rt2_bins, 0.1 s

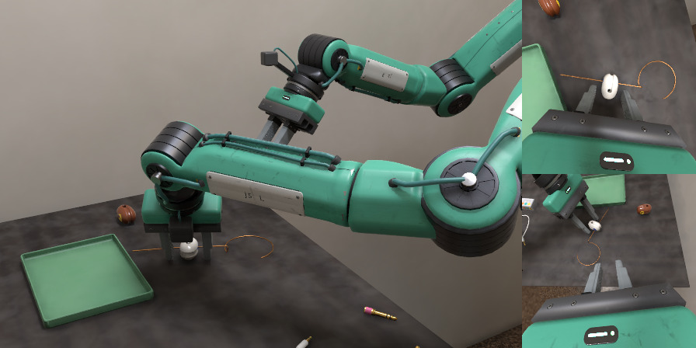R 613 214 121, 35 54 -77, 84 -54 1, 26. L 669 397 20, 15 -38 -91, -93 -36 0, 48. Camera 270 1135 487, 33 -87 -38, -94 -35 0

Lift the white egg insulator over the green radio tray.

0 128 128 128 128 128 128 195 128 128 128 128 128 128 151
